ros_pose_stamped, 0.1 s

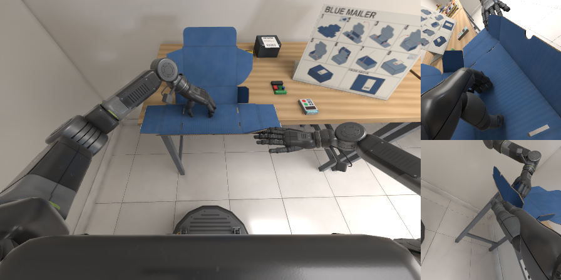R 367 -263 823, 9 34 -94, 23 91 35, 30, tips 56 104 74, 27 143 97, 4 153 102, -20 144 97, -39 120 88. L 513 38 877, 1 0 -100, -1 100 0, 61, tips 15 -10 124, 20 -87 125, 3 -86 124, -12 -87 122, -27 -89 109. Base. Head 0 55. Camera 85 -3 1356, 53 0 -85, 0 -100 0
right_pose: {position: {x: 0.3668, y: -0.2634, z: 0.8230}, orientation: {x: 0.121, y: 0.977, z: 0.176, w: 0.024}}
right_gripper: {position: 0.0297}
right_thumb: {thumb_x: 0.0557, thumb_y: 0.1035, thumb_z: 0.0744}
right_index: {index_x: 0.0267, index_y: 0.1434, index_z: 0.0968}
right_middle: {middle_x: 0.0043, middle_y: 0.1531, middle_z: 0.1022}
right_ring: {ring_x: -0.0199, ring_y: 0.1435, ring_z: 0.0973}
right_little: {little_x: -0.0386, little_y: 0.1197, little_z: 0.0881}
left_pose: {position: {x: 0.5133, y: 0.0383, z: 0.8767}, orientation: {x: -0.003, y: 1.000, z: 0.001, w: 0.006}}
left_gripper: {position: 0.0612}
left_thumb: {thumb_x: 0.0153, thumb_y: -0.0099, thumb_z: 0.1240}
left_index: {index_x: 0.0205, index_y: -0.0868, index_z: 0.1247}
left_middle: {middle_x: 0.0035, middle_y: -0.0856, middle_z: 0.1244}
left_ring: {ring_x: -0.0123, ring_y: -0.0872, ring_z: 0.1216}
left_little: {little_x: -0.0273, little_y: -0.0892, little_z: 0.1092}
base: {forward: 0.0000, left: 0.0000, turn_left: 0.000}
head: {pan: -0.002, tilt: 0.959}

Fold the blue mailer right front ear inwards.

right_pose: {position: {x: 0.4052, y: -0.2524, z: 0.8323}, orientation: {x: 0.095, y: 0.980, z: 0.173, w: 0.020}}
right_gripper: {position: 0.0302}
right_thumb: {thumb_x: 0.0553, thumb_y: 0.1032, thumb_z: 0.0745}
right_index: {index_x: 0.0264, index_y: 0.1432, index_z: 0.0970}
right_middle: {middle_x: 0.0043, middle_y: 0.1532, middle_z: 0.1021}
right_ring: {ring_x: -0.0183, ring_y: 0.1442, ring_z: 0.0975}
right_little: {little_x: -0.0396, little_y: 0.1227, little_z: 0.0851}
left_pose: {position: {x: 0.5109, y: 0.0416, z: 0.8624}, orientation: {x: 0.000, y: 1.000, z: 0.009, w: 0.001}}
left_gripper: {position: 0.0638}
left_thumb: {thumb_x: 0.0148, thumb_y: -0.0077, thumb_z: 0.1242}
left_index: {index_x: 0.0215, index_y: -0.0861, index_z: 0.1251}
left_middle: {middle_x: 0.0036, middle_y: -0.0868, middle_z: 0.1248}
left_ring: {ring_x: -0.0124, ring_y: -0.0870, ring_z: 0.1216}
left_little: {little_x: -0.0271, little_y: -0.0891, little_z: 0.1092}
base: {forward: 0.0001, left: 0.0000, turn_left: 0.000}
